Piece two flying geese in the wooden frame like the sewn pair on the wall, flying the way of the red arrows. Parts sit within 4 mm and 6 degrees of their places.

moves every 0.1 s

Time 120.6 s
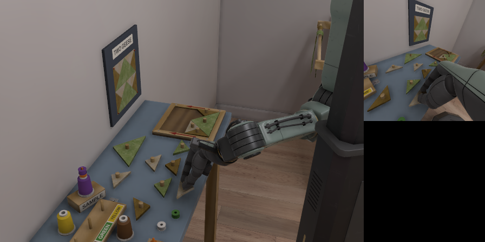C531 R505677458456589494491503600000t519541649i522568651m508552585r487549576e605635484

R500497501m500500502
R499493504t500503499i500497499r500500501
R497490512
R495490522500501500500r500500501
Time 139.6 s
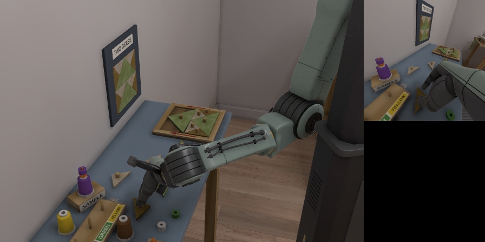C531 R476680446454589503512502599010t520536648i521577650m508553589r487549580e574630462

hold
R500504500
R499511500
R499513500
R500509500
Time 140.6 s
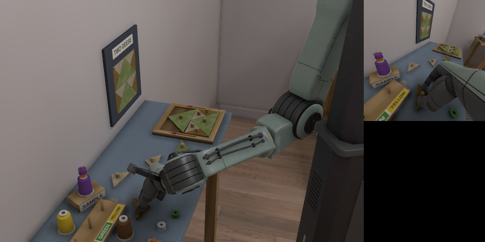C531 R476685446454589503512503599010t520536648i521577650m508553589r487549580e573629462

hold
Rt499504500
Rt499504500i500497500
hold
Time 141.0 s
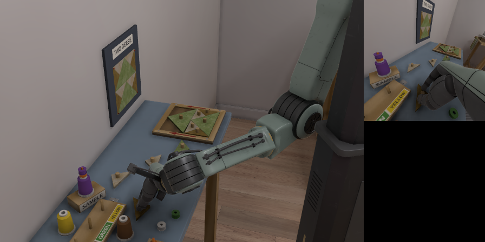C531 R476685446454589503512503599003t519541648i521573650m508553589r487549580e573629462

Rt500504500i500497500
Ri500497500
Rt501500500i500501500
Rt500502499i500498499m500500499r500500498
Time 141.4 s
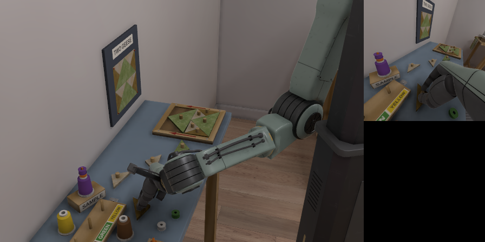C531 R476685446454589503512503599000t519543649i521572650m508553589r487549580e573629462

R501499500m500500497r500500497
R501494500t500503499m500500496r500500496
R500489500i500497500m500500496
R500483501
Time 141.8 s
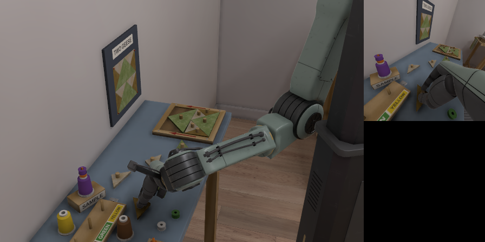C531 R476683446454589503511503599000t519543648i521572650m508553585r487549576e574629462

R500481501r500500499
R500488500
hold
hold
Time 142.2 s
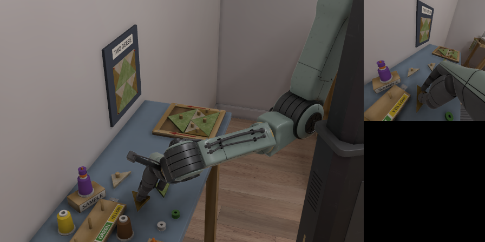C531 R476677446454589503512503599000t519543648i521571650m508553584r487549575e574630462

R500500501
R501495504500499500500
R502491510500497500500
R504490523500494500500
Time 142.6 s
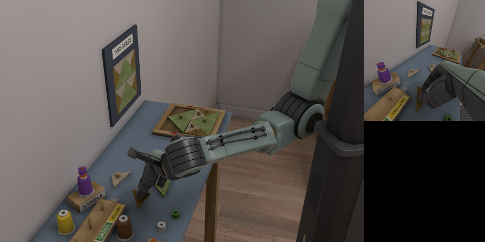C531 R476675448454589502509503600000t519543648i521571650m508553584r487549575e575630464

R507491536501490501500
R510495547501486501500
R511499554501484501500
R511500554501484502500
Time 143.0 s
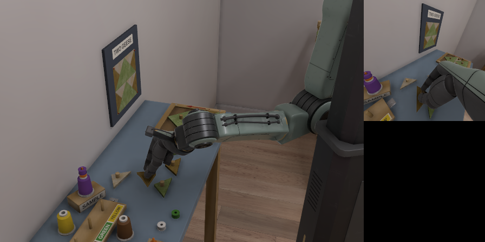C531 R480673468454589493489502599000t519543648i521571650m508553584r487549575e591635477

R510500551501485502500
R509500546501486502500
R508500541501488502500
R507500538501489502500
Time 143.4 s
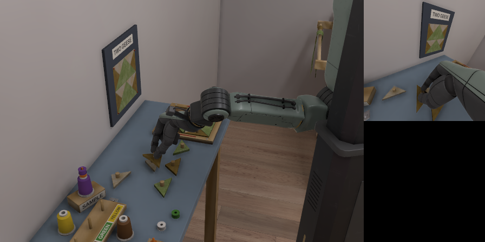C531 R484673488455588484468501595000t519543648i521571650m508553584r487549575e608635482

R506501537501489501500
R506501536501489501500
R506501536501490501500
R506500536500490502500
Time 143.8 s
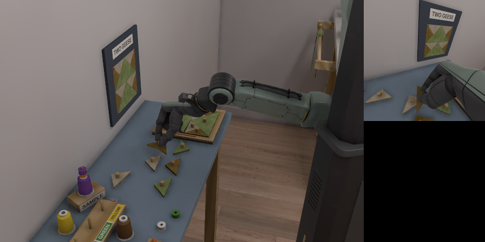C531 R487673502457588477453500588000t519543648i521571650m508553584r487549575e614634479

R507500535500490502500
R507500535501490501500
R506500536501490501500
R506501537501489501500
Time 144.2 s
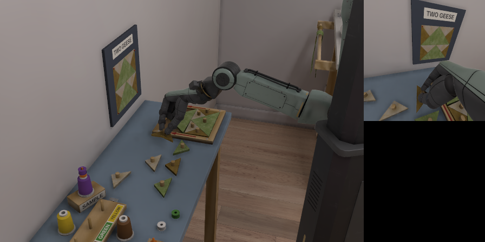C531 R490673519460587470438499579000t519543648i521571650m508553584r487549575e611635476

R506501538501488501500
R507502539500488500500
R506505537500489500500
R505510532501491501500
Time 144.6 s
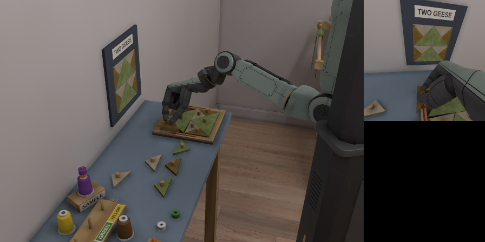C531 R493674536465586463425498566000t519543648i521571650m508553584r487549575e601635482

R504511520501494501500
R502509509501497500500
R501505503
hold
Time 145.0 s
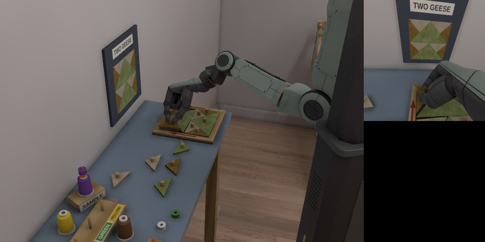C531 R494678542467586461421497561000t519543648i521571650m508553584r487549575e598635485

hold
R500505500
R501509500
R501510500
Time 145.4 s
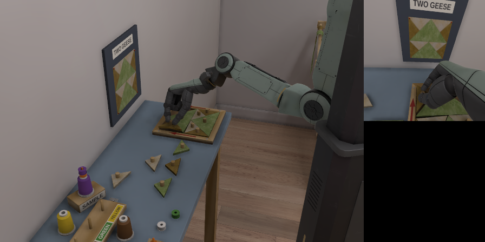C531 R495680542467586462421497561000t519543648i521571650m508553584r487549575e598635485

R500508500
R502505499
R503502498
R502501499
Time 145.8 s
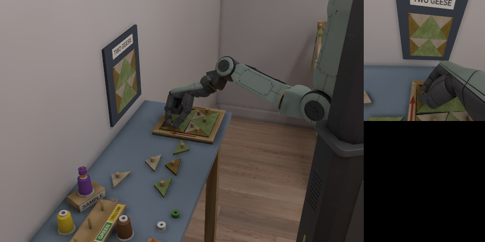C531 R495683542467586462421497561000t519543648i521571650m508553584r487549575e598635484

R501500500
hold
hold
Rt500502500
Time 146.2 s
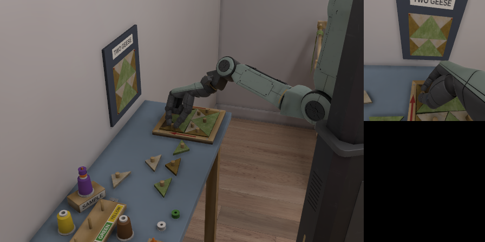C531 R496683542467586462421497562000t519543648i521571650m508553584r487549575e598635484

Rt500501500i500499500
R500501500t500499500i500501500
hold
Rt500499500i500501500
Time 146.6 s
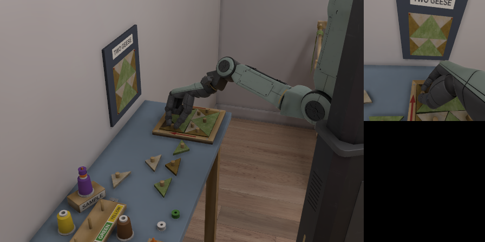C531 R496683542467586462421497561001t519542649i521572650m508553584r487549575e598635484

Rt500499500i500502500
Rt500497500i499503500
Rt500495500i499504500m500500501r500500501
Rm500500502r500500503
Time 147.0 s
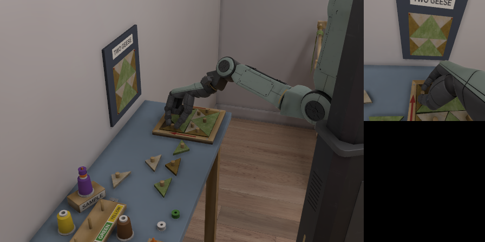C531 R496683542467586462421497562005t519539649i521575650m508553584r487549575e598635484

Rt501497500m500499504r500500504
Rm500500503
Rt500499500m500500503r500500502
R500499500t500499500
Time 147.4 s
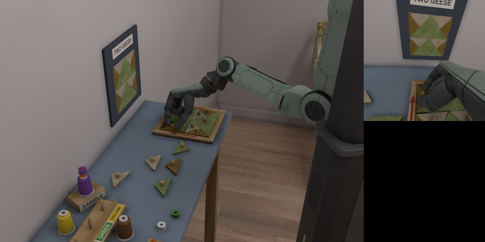C531 R496683542467586462421497562009t520537649i521577650m508553588r487549579e598635484

R500494500
R500488499
R497484495500498500500
R493483490500496499500
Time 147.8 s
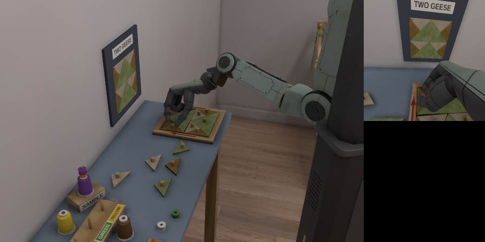C531 R495679541467586462421497561010t519536649i521577650m508552589r487549579e598635484

R486488481499491499500
R479496470499486499500
R472500461500481499500
R468501454500478499500
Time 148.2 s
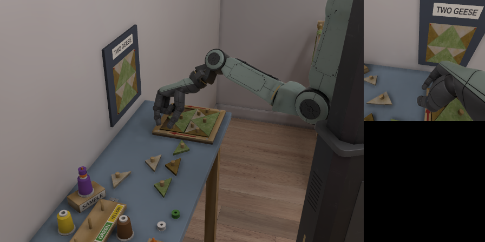C531 R488676530475587457412499547010t519536649i521577650m508552589r487549579e594635488

R466500452500478499500
R465499451500477499500
R465499450500477499500
R465499450500477499500
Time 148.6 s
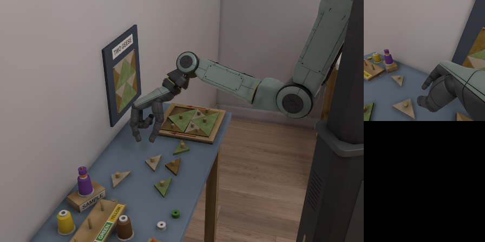C531 R474676509494587452401500514010t519536649i521577650m508552589r487549579e580632493

R466500450500477499500
R467502451500478499500
R472506457500481500500
R478510466500485500500
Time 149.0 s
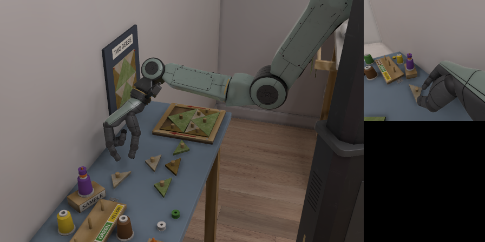C531 R459677485514588454403503477010t519536649i521577650m508553589r487549579e561626495

R485510478500490500500
R492507488500495501500
R497504495
R500501499
